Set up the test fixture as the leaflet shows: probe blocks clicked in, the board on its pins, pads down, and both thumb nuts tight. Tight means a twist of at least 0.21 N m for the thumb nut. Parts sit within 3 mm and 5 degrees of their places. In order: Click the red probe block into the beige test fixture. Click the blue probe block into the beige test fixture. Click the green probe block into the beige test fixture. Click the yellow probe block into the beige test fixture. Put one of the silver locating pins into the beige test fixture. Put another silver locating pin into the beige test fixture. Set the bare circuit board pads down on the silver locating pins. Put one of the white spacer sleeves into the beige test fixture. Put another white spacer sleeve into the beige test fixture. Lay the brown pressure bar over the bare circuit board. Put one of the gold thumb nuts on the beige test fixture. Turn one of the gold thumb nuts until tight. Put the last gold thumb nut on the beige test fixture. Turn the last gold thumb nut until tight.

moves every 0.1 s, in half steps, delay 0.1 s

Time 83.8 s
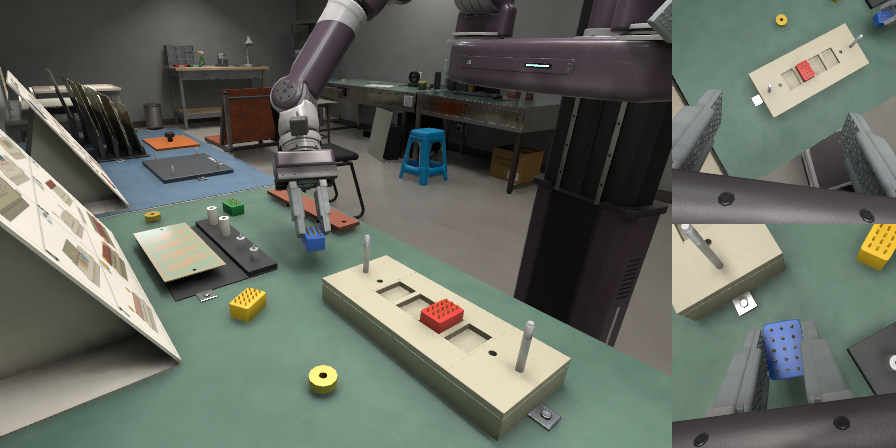C523 R496561396512579440402500480029e530465457 L571497336443582503505499600094e609395377

R528448468500534500500
R530460468498536498500
R530468468498536498500
R528476468500536500500e541468483 Le500502500
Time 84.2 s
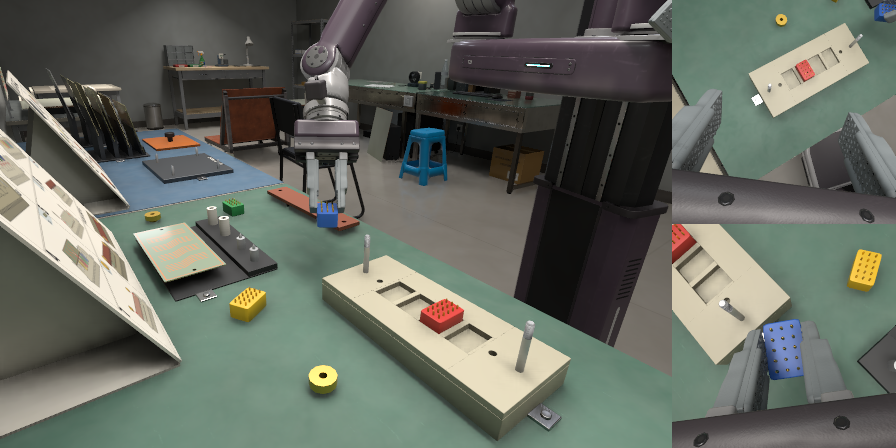C523 R502552389496579438400500506029e540456456 L571497335443582503505499600094e609395377

R528480470500536500500e539474483
R530482472500538500500e543484487
R530484472500536500500
R528486470500536500500
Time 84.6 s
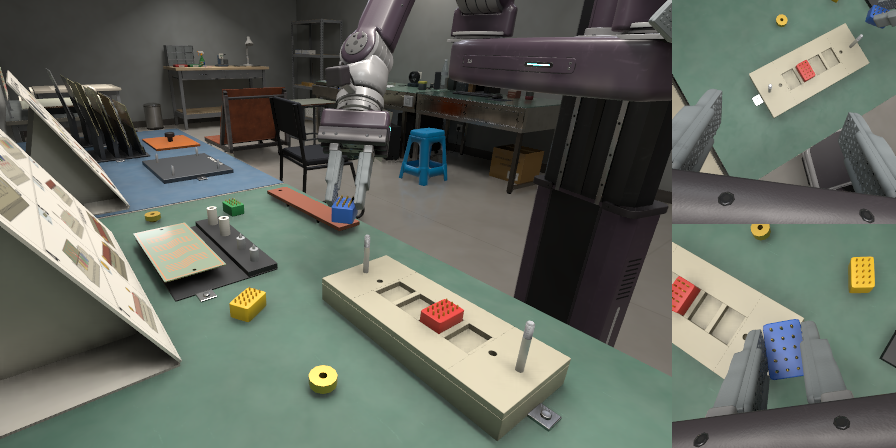C523 R508548381479579442406500533029e549452452 L571497335443582503505500600094e609395377

R528488470500536500500
R528490472500536500500
R530494472500536500500
R530500472500536500500
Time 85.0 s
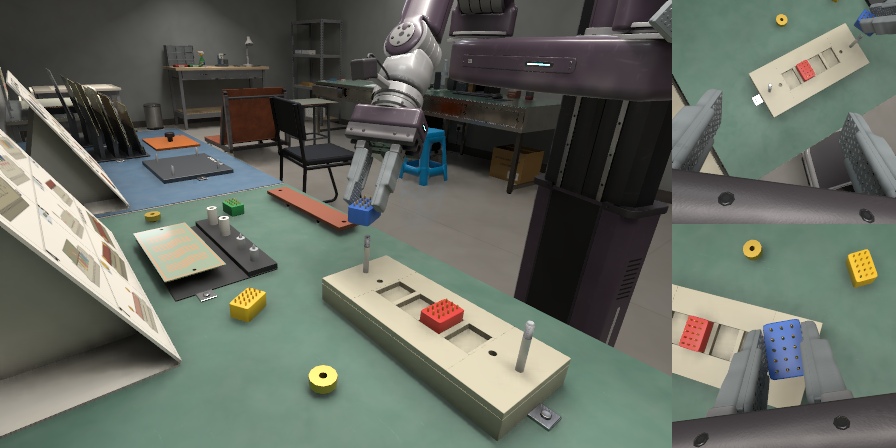C523 R513547375466579449416500555029e557453448 L571497335443582503505500600094e609395377

R528510474500536500500e529520466
R528520476500534500500e525524458 Le500500498
R524536478498528502500e519534454
R519552483498524502500e515550461 Le500498496
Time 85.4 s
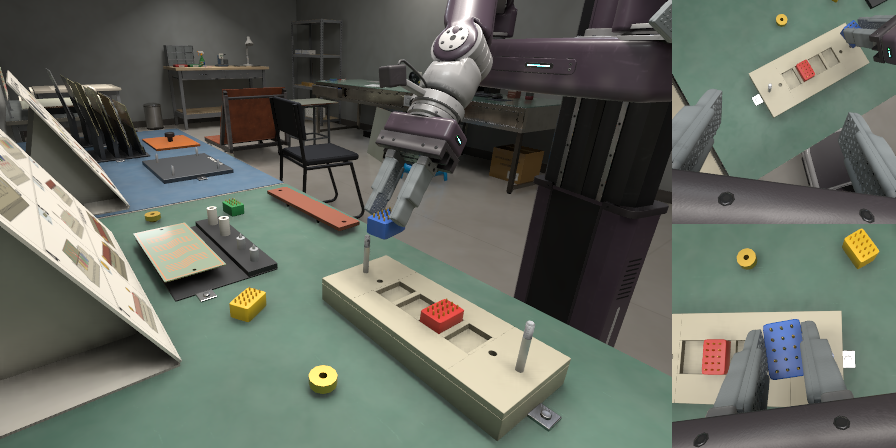C523 R519552368453579461435499576029e563458439 L571497336443582503505500600094e609395377

R511556491500514500500e510556475 Le500498498
R508550497500506500500
R504538500498502500500
R502524502
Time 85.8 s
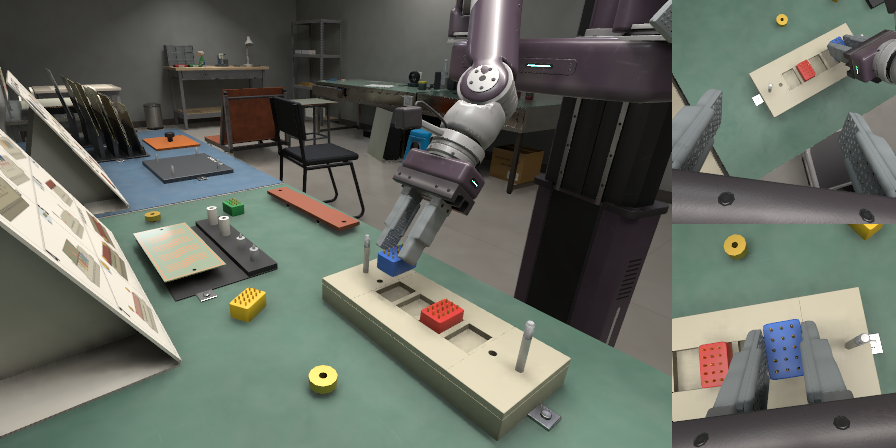C523 R521562367450579465441499581029e564469435 L571497335443582503505500600094e609395377

R500510502
R500502502500500500500
hold
hold
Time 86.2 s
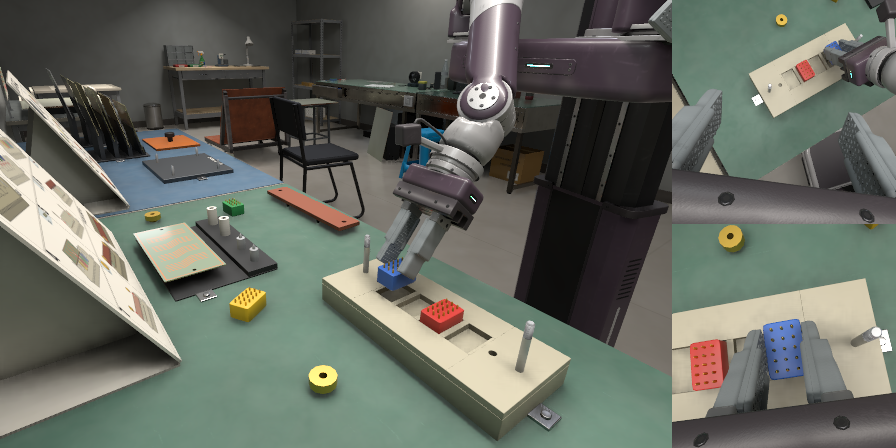C523 R521564367450579464442499581029e564470435 L571497335443582503505500600094e609395377

hold
R500500504
R500504504
R500508502500500498500
R500510502
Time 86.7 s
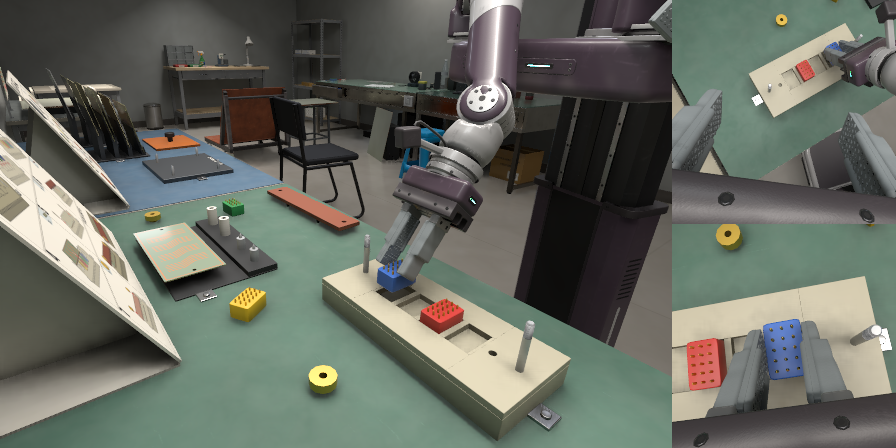C523 R521565367450579464442500581029e564471435 L571497336443582503505500600094e609395377

R500510504
R500508502
R502506502
R502508502
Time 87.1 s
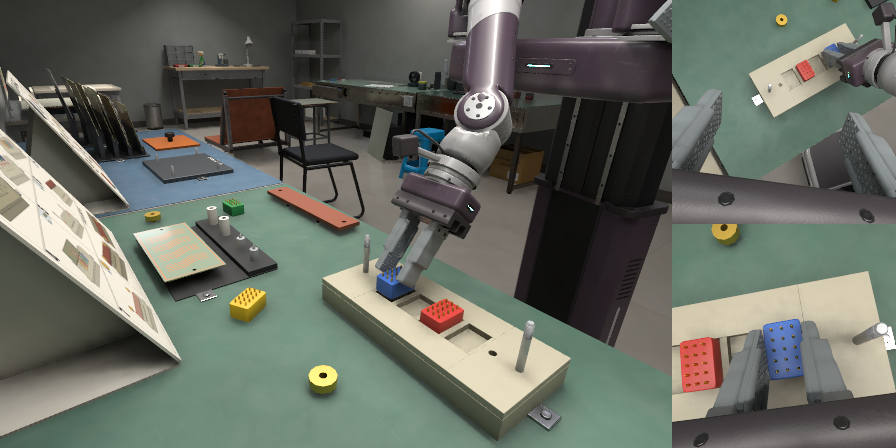C523 R521568367450579464442500581029e564473435 L571497335443582503505500600094e609395377

R500508502
R500508504
R500508504e499504492
R500510504e499504490
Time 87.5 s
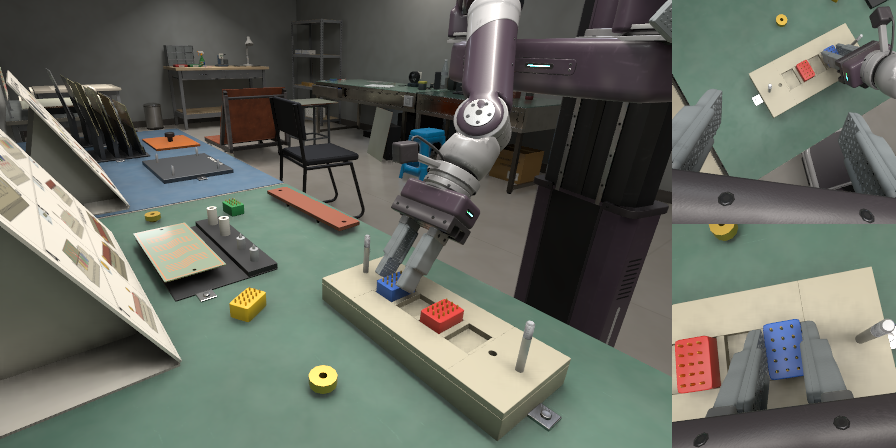C523 R521570367450579464442500581029e563474434 L571497336443582503505500600094e609395377

R500512504
R500516504
R500520504
R500526504
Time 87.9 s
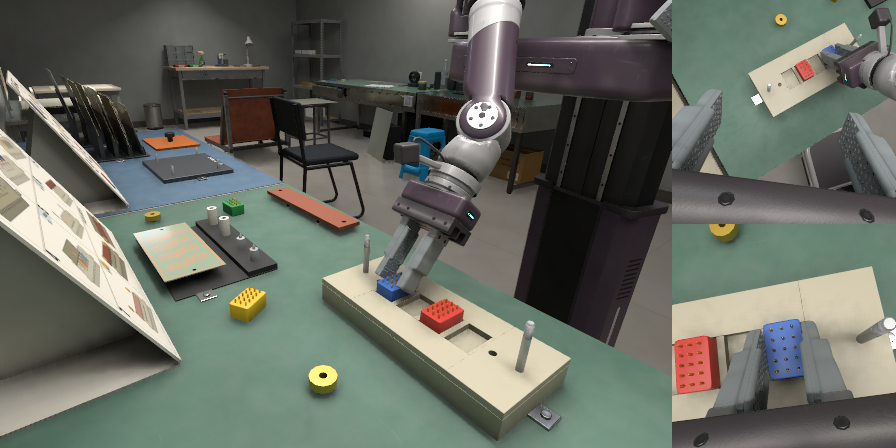C523 R521570367449578464442500581029e564474434 L571497336443582503505500600094e609395377

R500530504
R498500500500500500500
R498500502502500498500
hold
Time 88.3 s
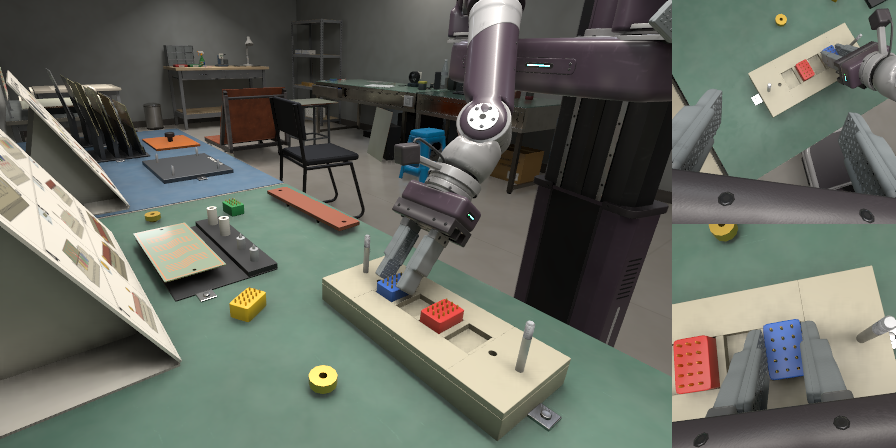C523 R521570367450578464442500581029e564474434 L570497335443582504505499600094e609395377

R498500500500500500500
hold
hold
R500498502
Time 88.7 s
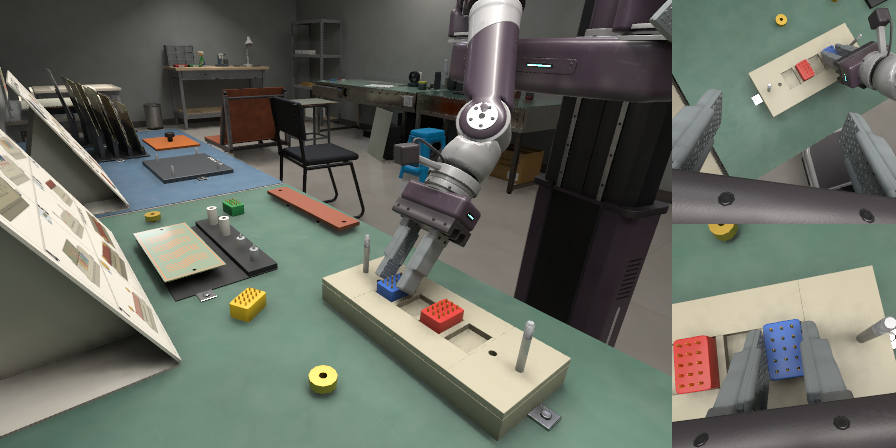C523 R521570367450578464442500581029e563474434 L571497336443582503505500600094e609395377

R500496504
R500494504502500498500
hold
hold
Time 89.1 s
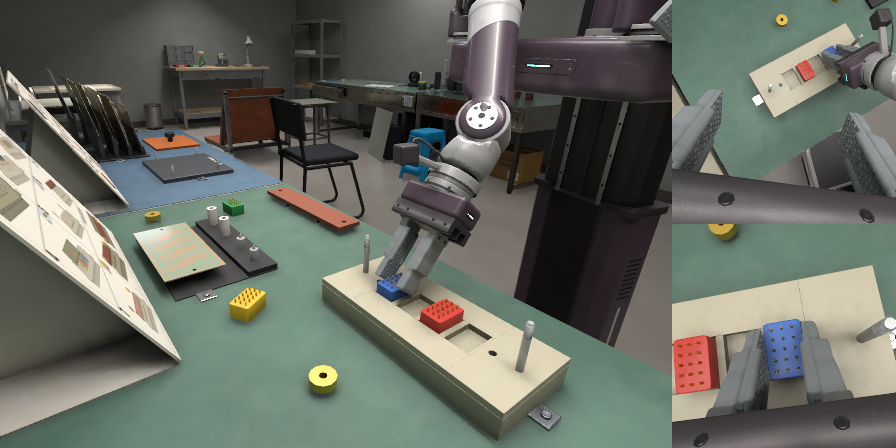C523 R521570367450579464442500581029e563474434 L571497335443582503505500600094e609395377

R500494502500500500500
hold
hold
R500498502
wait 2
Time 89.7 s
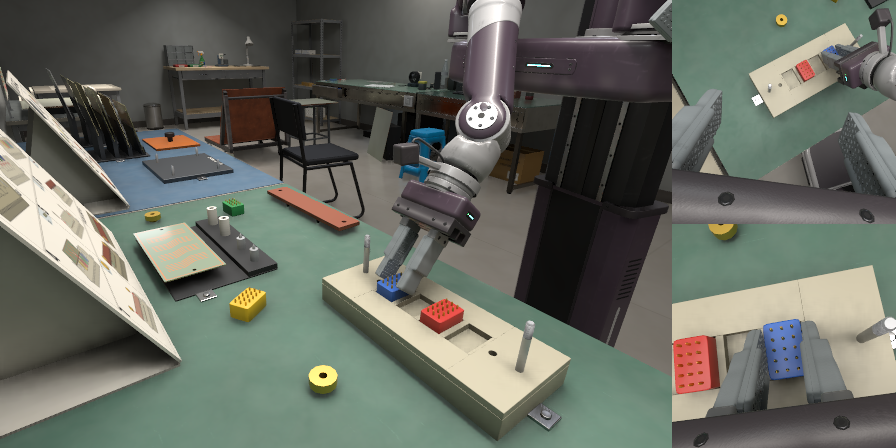C523 R521570367450579464442500581029e563474434 L571497336443582503505500600094e609395377

hold
hold
hold
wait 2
R500498502500500500539
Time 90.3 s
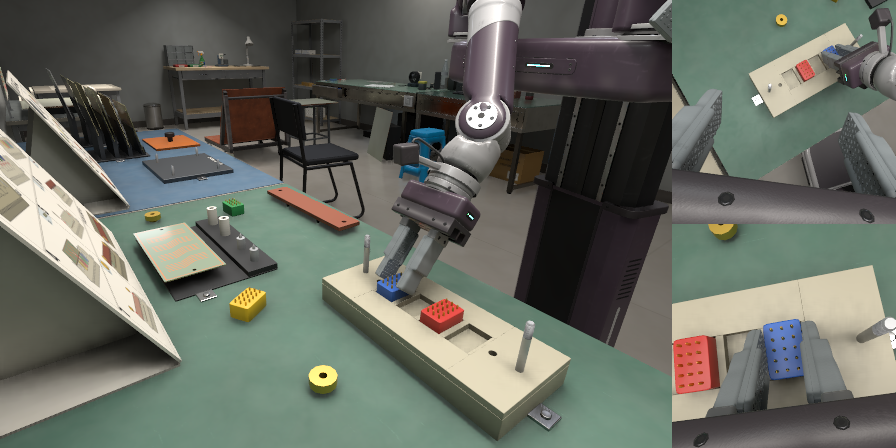C523 R521570367450579464442500581029e563474434 L571497336443582503505500600094e609395377

hold
hold
hold
hold
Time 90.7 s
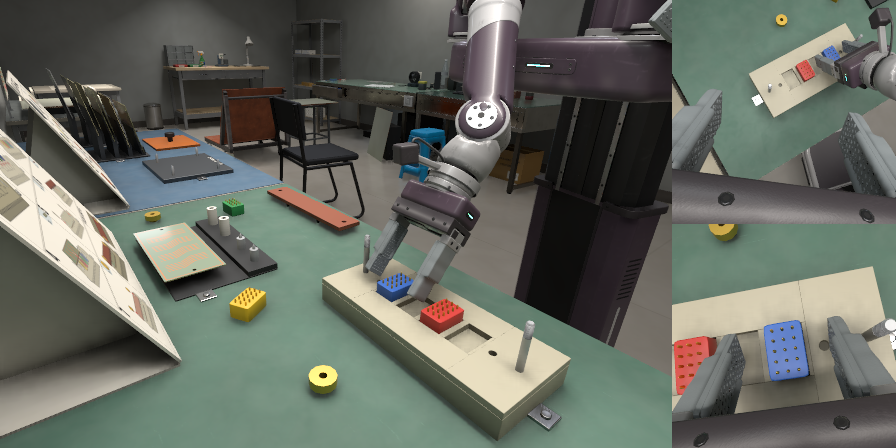C523 R521570367450579464442500581068e563474434 L571497336443582503505500600094e609395377

R500488504
R500468504
R497446508
R491430517502500498500
R478430532504500496500
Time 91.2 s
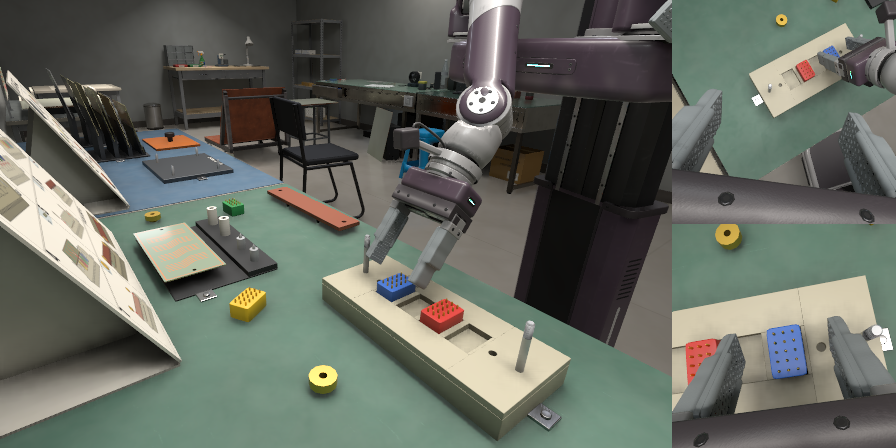C523 R520562368450579464442500581068e563464436 L571497335443582503505499600094e609395377

R463438547504500496500
R451458562506500494500
R442476577507500491500
R436492583507500491500
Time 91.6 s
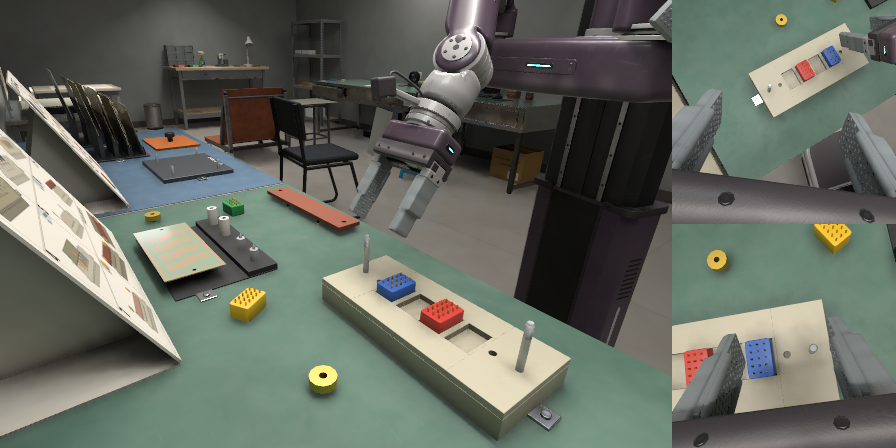C523 R510550380455583467441500581068e557451442 L571497336443582503505499600094e609395377

R432506587507500491500
R432512587506500494500
R434514585506500494500
R434514583506500496500
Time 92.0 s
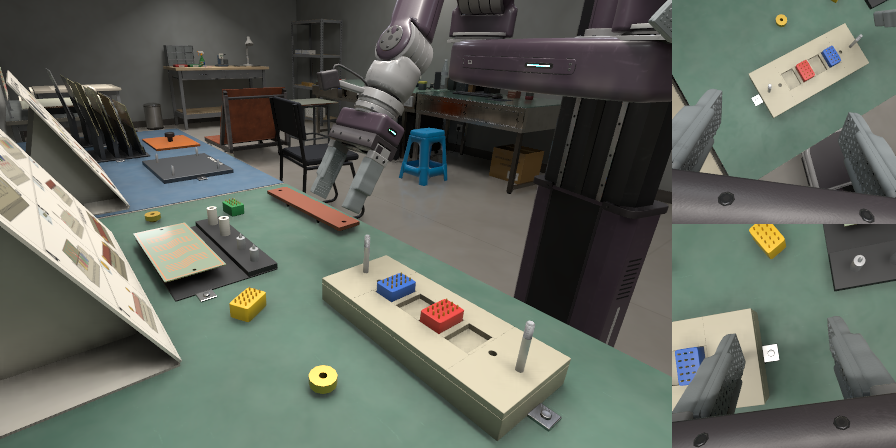C523 R498552396459586469441501581068e547448449 L571497335443582503505499600094e609395377

R434516583504500498500
R434514583
R434514583
R432514583498500502500
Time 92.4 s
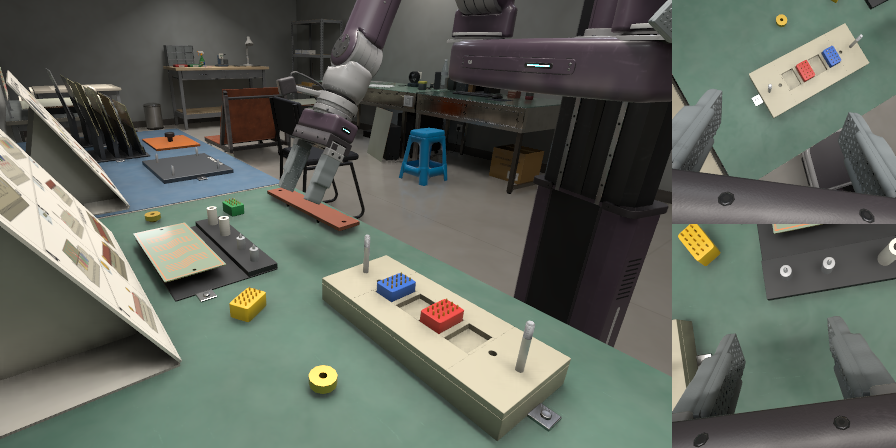C523 R482556416461588471440500580068e538449458 L571497335443582503505499600094e609395377

R434512581496500504500
R432512583496500506500
R432512581497500508500
R432512579495500510500
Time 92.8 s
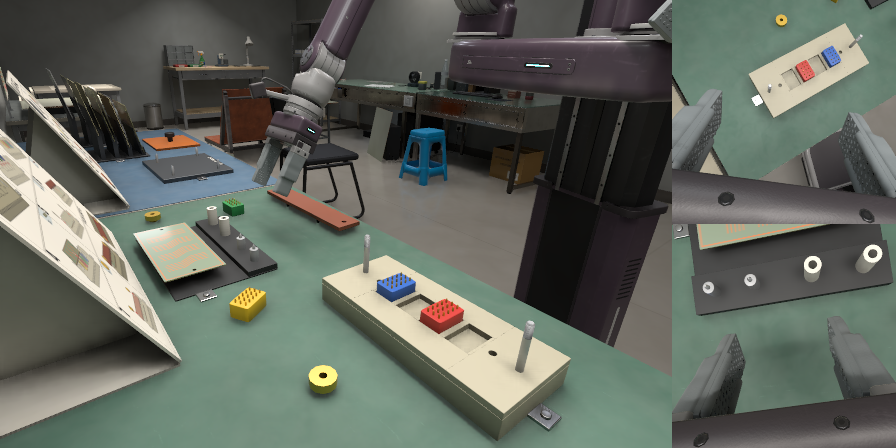C523 R468559434459585468440500580068e531455469 L571497336443582503505499600094e609395377

R432512579493500511500
R434512577493500511500
R439512571495500508500
R452516558497500508500
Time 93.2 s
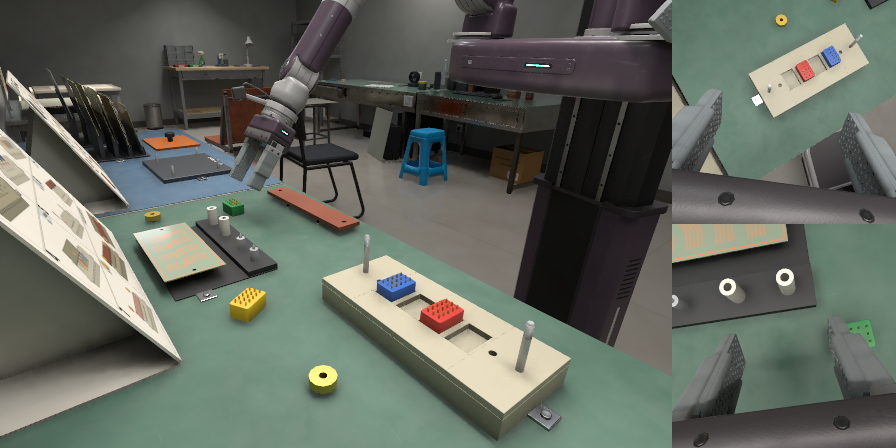C523 R454562450454581464439501579068e526463479 L570497336443582503505500600094e609395377

R463520543496500506500
R478520526
R491520511
R498512502
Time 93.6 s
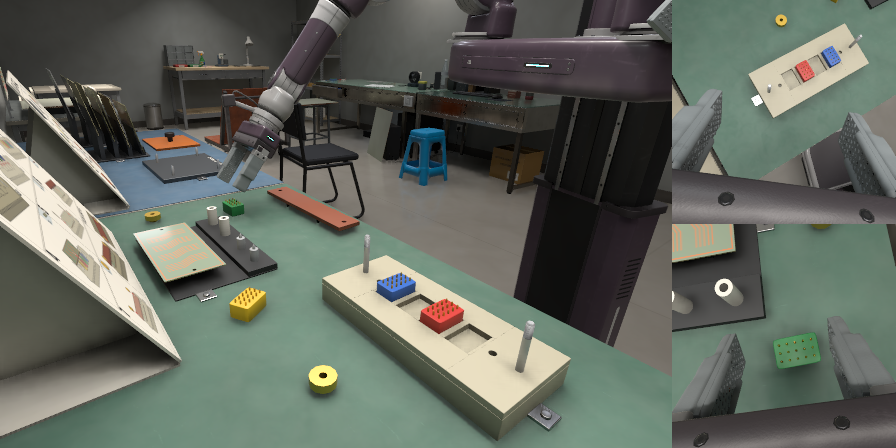C523 R448567457452579462439501579068e523469483 L570497336443582503505500600094e609395377

R502504500
hold
hold
hold
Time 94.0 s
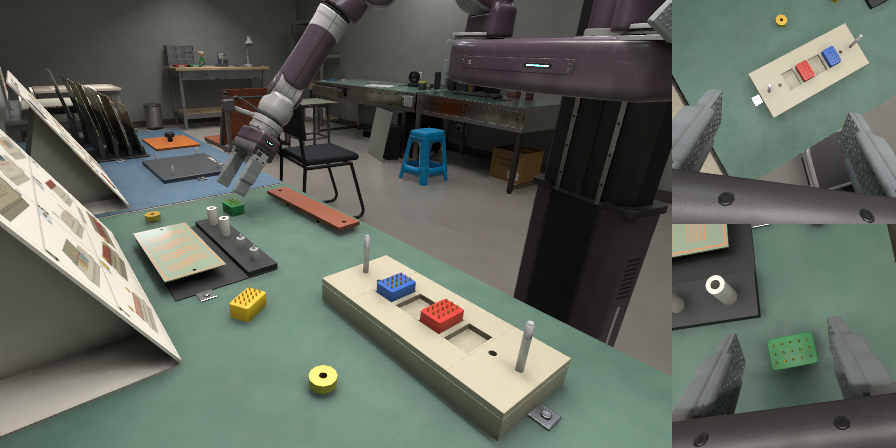C523 R449568457452579463439500579068e523470483 L570497336443582503505500600094e609395377

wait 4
R500512502498496502500
R500526504498494502500
R500532504500494502500
R500528502
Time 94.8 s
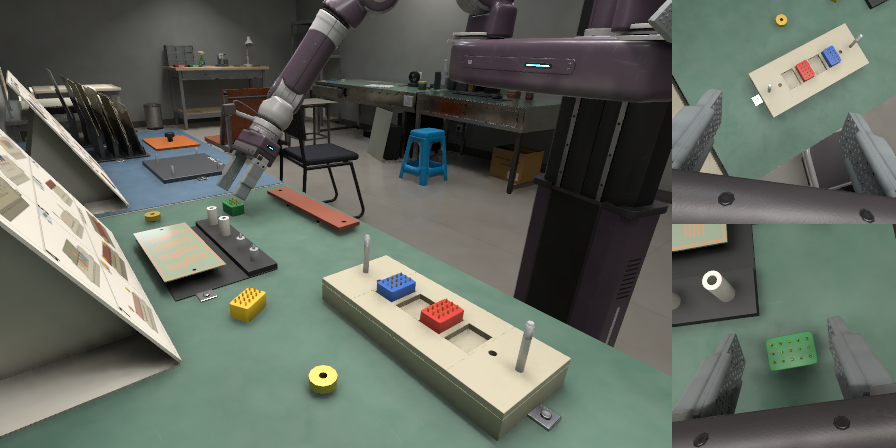C523 R448572457452578461437500578068e522475484 L570497336443582503505500600094e609395377

R500522502
R502516502
hold
hold
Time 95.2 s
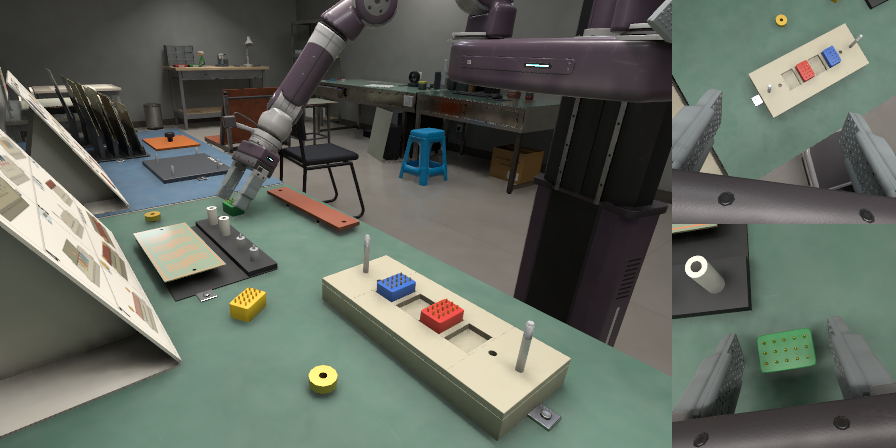C523 R448577457452578461436500577068e522479484 L570497336443582503505500600094e609395377

R502498502
hold
R502498500500500500466
hold
hold
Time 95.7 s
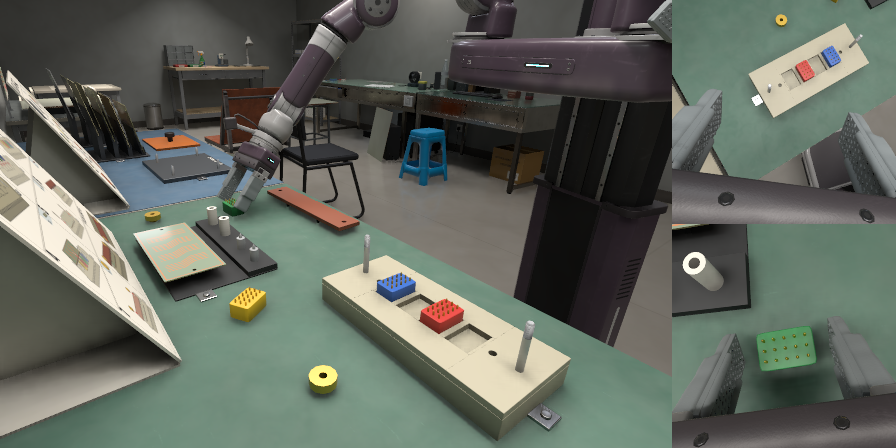C523 R448577457452578461436500577047e522479484 L570497336443582503505500600094e609395377

hold
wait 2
R504486504
R510474505
R529468508
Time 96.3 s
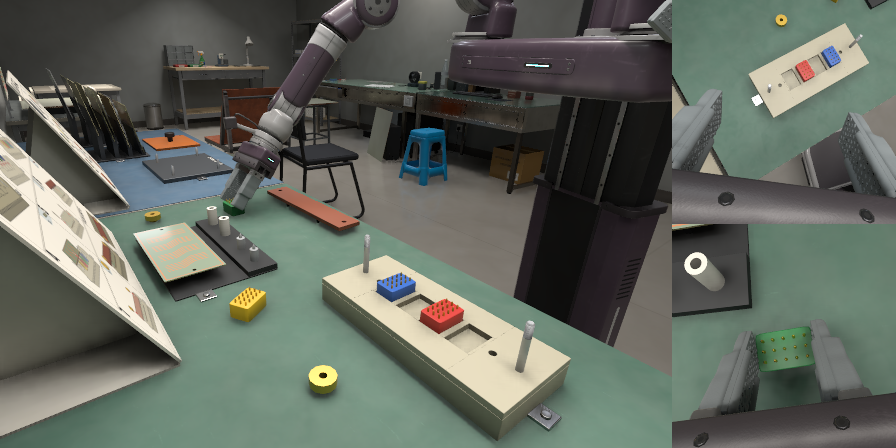C523 R449575457452578461436499577043e523476484 L570497336443582503505500600094e609395377

R547466510e529456508 Le500502500
R567462517e537442509 Le500504500
R580460520e537434511 Le500504500
R580462520e525430510 Le500504500
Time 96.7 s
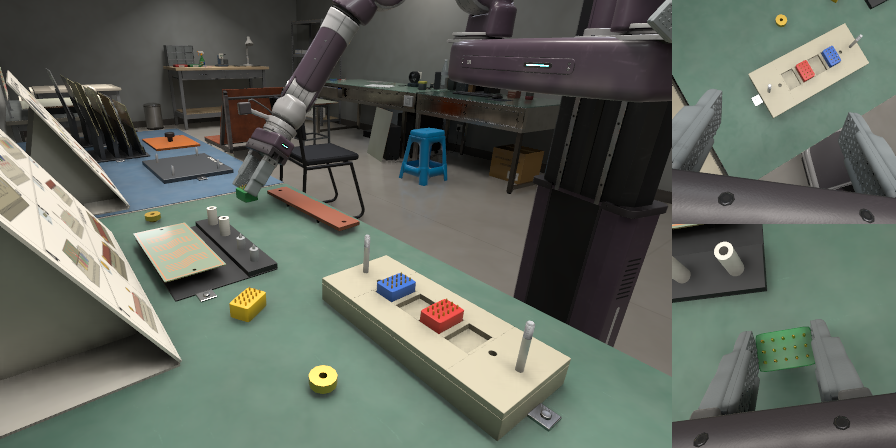C523 R460567460452578461437499577043e531465486 L570497336443582503505499600094e609395377

R571468517
R559474516
R545480513
R531486508
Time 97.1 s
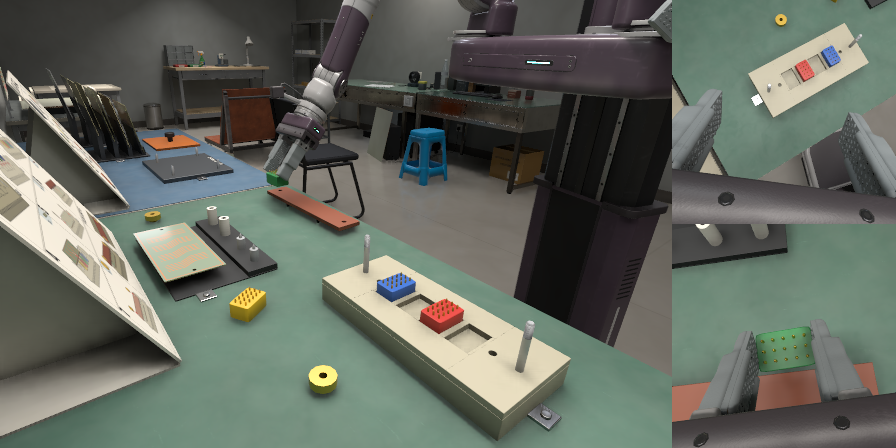C523 R474561463452578461437499577043e534453487 L571497336443582503505500600094e609396377

R520490504
R512494503
hold
hold
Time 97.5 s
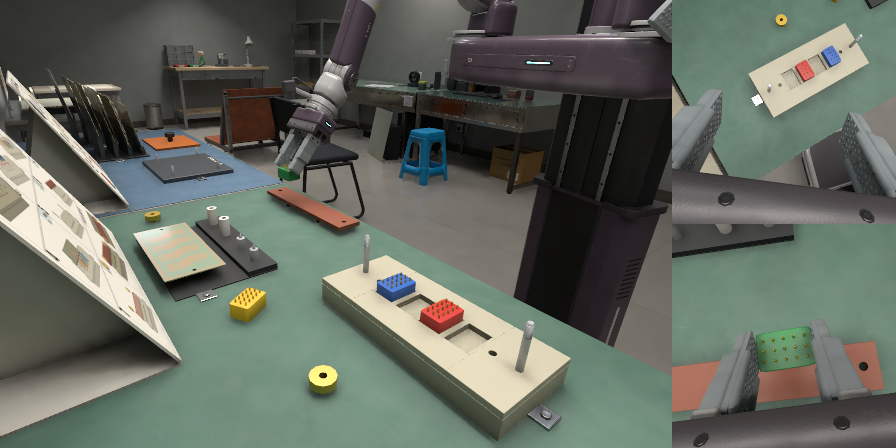C523 R478559464452578461436500577043e535451487 L571497336443582503505500600094e609396377

hold
B502500503
B506498513
B513496528
B521495542
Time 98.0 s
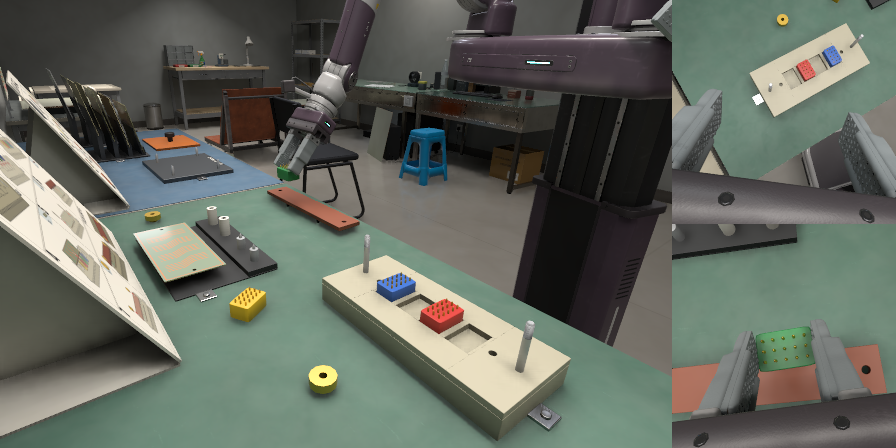C523 R475559458453578459433500574043e531451484 L573497334443582501501500600094e609396377

B527495553
B531494562
B535493570
B536492573
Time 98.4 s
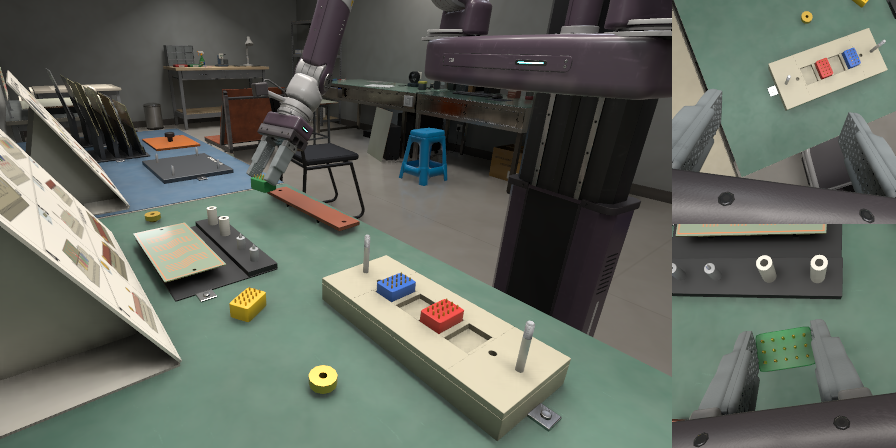C523 R464559436461578452423500563043e513451467 L580497328443582492486500599094e609396376

B537493573
B535493571
R502498500 B533494566
B528494557
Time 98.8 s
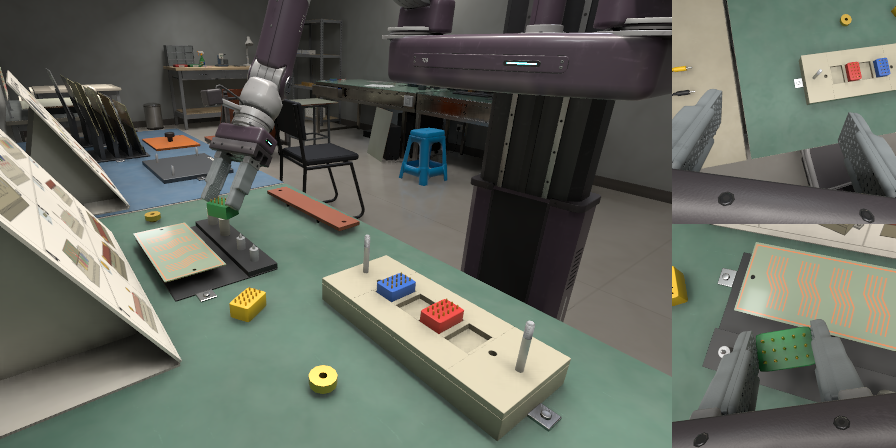C523 R454559401472579445411500545043e496451443 L591497321446582480465500594094e610396374

B522495545
B516496533
B509498519
hold
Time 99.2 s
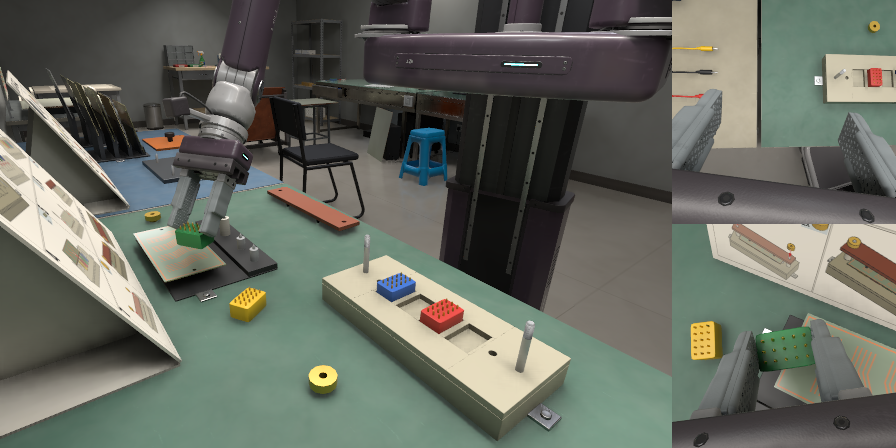C523 R453559381479579442406500534043e490451430 L598497318449582474454500589094e610395374

hold
hold
hold
hold
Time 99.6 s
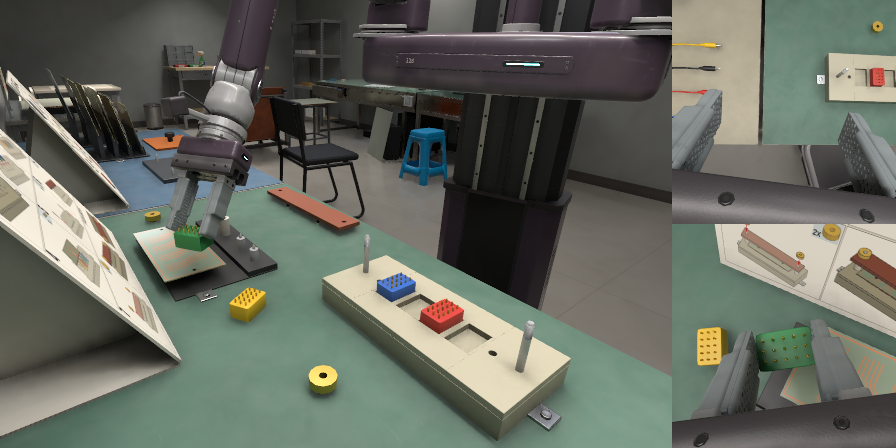C523 R453559381479578442406500533043e490451430 L599497319449582474453500588094e610396374

hold
hold
hold
R518496499500494500500
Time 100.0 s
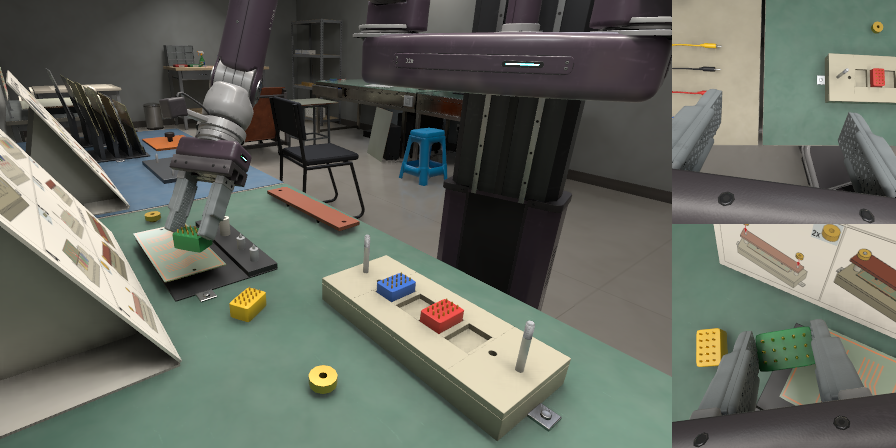C523 R453559380479578442406500533043e490451430 L598497318449582474453500588094e610396374

R535494491500488500500e501488490 Le500502500
R559494483500478500500e500482480 Le500502500
R577492478500472500500e504480474 Le500502500
R590490475500466500500e506478467 Le500502500
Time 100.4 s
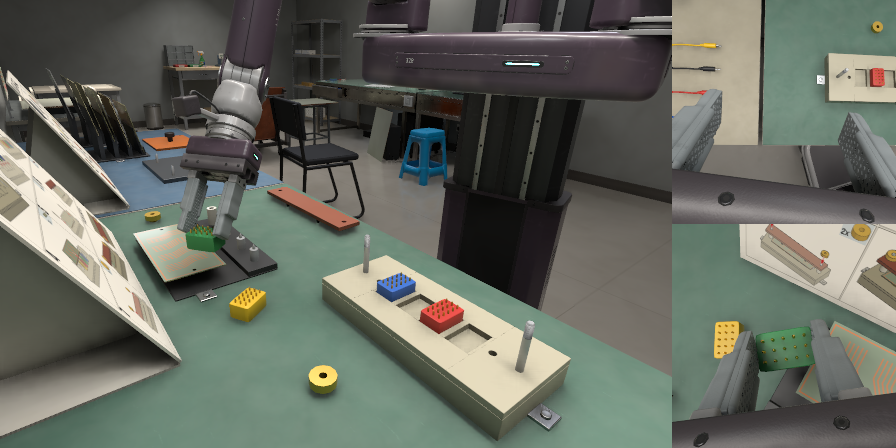C523 R462558378486579440403499522043e491447427 L599497318449582474453500588094e610396374

R598488474500464498500e509478463 Le500502500
R602488474498462498500
R602490474498462498500
R600490474500462498500
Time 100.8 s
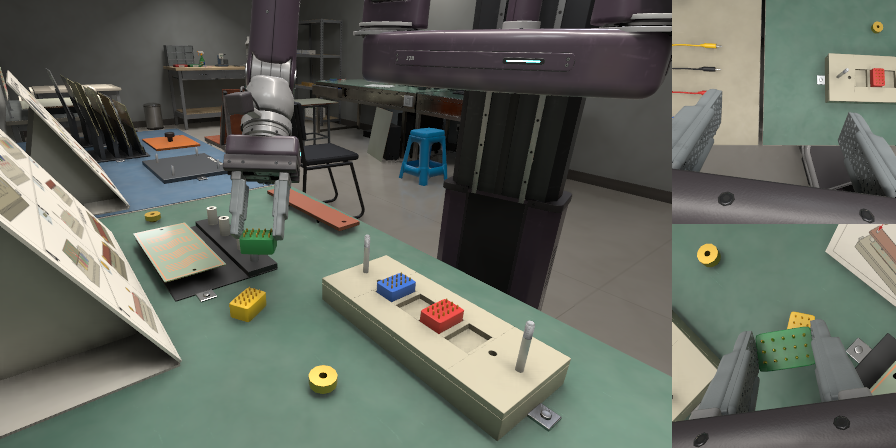C523 R483556371502579438400499496043e496444420 L599497318449582474453500588094e610396374

R602488474500462498500
R602488476500462498500
R600488476500462498500
R598492476500464498500
